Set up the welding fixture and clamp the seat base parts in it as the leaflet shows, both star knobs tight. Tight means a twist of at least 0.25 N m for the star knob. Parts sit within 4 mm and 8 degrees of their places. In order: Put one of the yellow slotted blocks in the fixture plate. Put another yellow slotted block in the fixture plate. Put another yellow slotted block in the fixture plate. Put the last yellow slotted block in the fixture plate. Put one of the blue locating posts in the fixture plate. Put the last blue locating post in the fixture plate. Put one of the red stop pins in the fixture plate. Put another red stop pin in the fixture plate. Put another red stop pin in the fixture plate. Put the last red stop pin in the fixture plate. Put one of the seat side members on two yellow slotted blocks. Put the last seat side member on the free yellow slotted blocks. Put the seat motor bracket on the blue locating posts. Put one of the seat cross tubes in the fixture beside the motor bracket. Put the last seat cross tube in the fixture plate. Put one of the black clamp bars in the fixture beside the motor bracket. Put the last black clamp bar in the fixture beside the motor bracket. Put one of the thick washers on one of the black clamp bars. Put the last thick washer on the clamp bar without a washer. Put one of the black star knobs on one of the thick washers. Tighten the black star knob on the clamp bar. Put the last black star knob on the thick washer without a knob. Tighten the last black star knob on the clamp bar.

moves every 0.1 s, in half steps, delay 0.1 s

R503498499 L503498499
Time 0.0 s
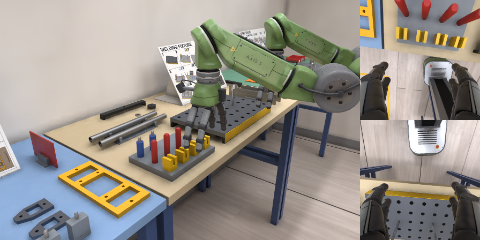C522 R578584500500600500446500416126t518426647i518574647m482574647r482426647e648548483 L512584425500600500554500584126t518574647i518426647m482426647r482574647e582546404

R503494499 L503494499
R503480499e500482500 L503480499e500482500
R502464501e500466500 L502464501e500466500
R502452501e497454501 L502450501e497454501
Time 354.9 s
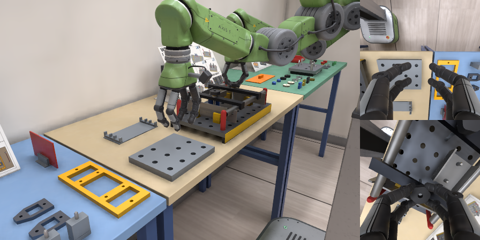C522 R553581545500600500401500514016t519485645i518516645m482515645r482487645e627543540 L493569414500600500435500424036t518526646i518474646m482474646r482526646e560529447

R505496498500560500500
R503496499500524500500i501471484m501471484r501526486
hold
hold
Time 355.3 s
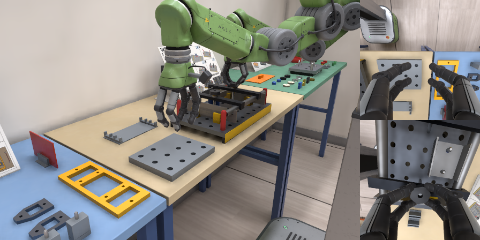C522 R553581545500600501413500549015t519484645i518516645m482515645r482487645e626544540 L493569414500600500435500424036t518526646i518474646m482474646r482526646e560529447

R505494498t500511495i501484493m501484493r501514494 L504496500
Rt500499500i500499500m500499500r500501500
Ri500501500m500501500r500499500
R504494500t500499500i500501500r500498500
Rt500498500i500501500m500500499r500498500
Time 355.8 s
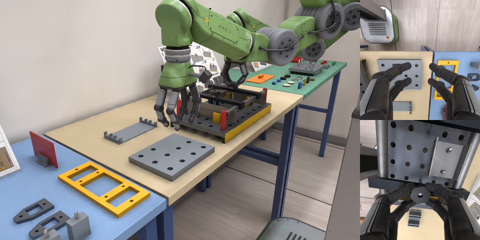C522 R553581545500600500413500549019t519483646i518517646m482518646r482486646e626544540 L493569414500600500435500424036t518526646i518474646m482474646r482526646e560529447

Rt500497500i500501499m500500499r500498499 L502496501
Rt500493501i500506500m500506500r500491500
Ri500508500m500507500r500489500
Rt500495501i500509501m500507501r500491501
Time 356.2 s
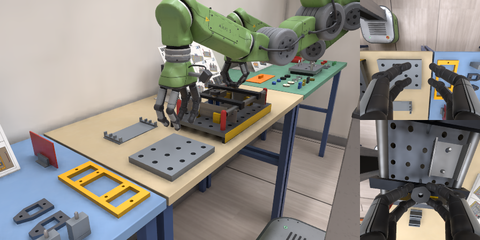C522 R553581545500600500413500550026t519479646i518521645m482520646r482482645e626544540 L493569414500600500435500424036t518526646i518474646m482474646r482526646e560529447

Ri500503501m500503500r500496501
hold
R503498499i500498500
R503488499e500484500
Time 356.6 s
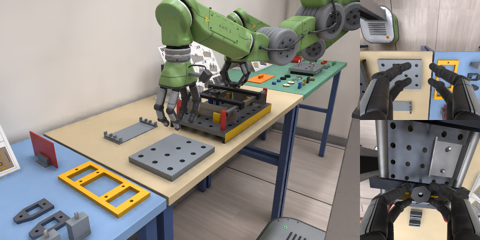C522 R553581545500600501414500550037t519475647i518527647m482526646r482473646e626544540 L493569414500600500435500424036t518526646i518474646m482474646r482526646e559529447

R503470499e500470500
R500450500e495456502
R497432503e490442502
R498426505e492432503
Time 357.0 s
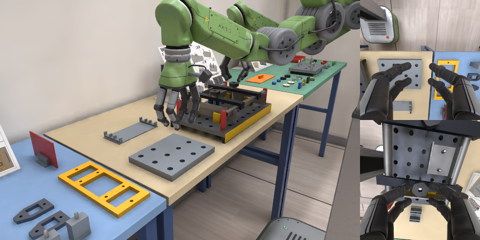C522 R553573545500600501414500550036t519474647i518526646m482526646r482474646e626538540 L493569414500600500435500424036t518526646i518474646m482474646r482526646e559529447

R505428504e499430502
R508438501e502440501
R508454497
R504472495
